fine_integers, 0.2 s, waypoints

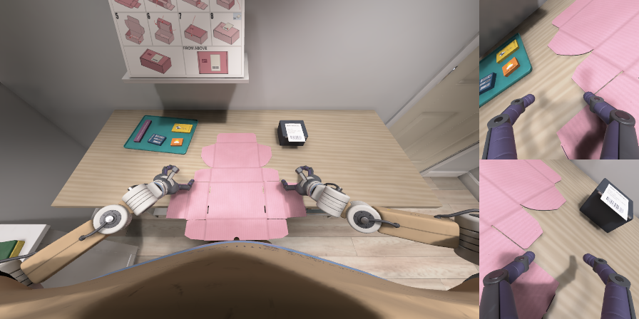R 407 -226 873, 72 15 -68, 49 -80 34, 78, tips 0 -48 147, 0 47 147. L 409 243 872, 71 -16 -69, -50 -80 -33, 79, tips 0 48 146, 0 -48 147. Base. Head 0 56. Camera 85 0 1473, 56 0 -83, 0 -100 0
40720,-22638,87304,26196,9349,11993,7845,0,-4782,14650,0,4723,14697,40892,24346,87224,-26273,9560,-11960,7898,0,4791,14649,0,-4767,14687,0,0,0,25,9780

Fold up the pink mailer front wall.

40630,-22448,87616,26174,9425,11977,8178,0,-5086,14552,0,4760,14696,41302,24526,87447,-26099,9965,-12049,8334,0,5121,14659,0,-4794,14687,-4,-3,0,33,9779
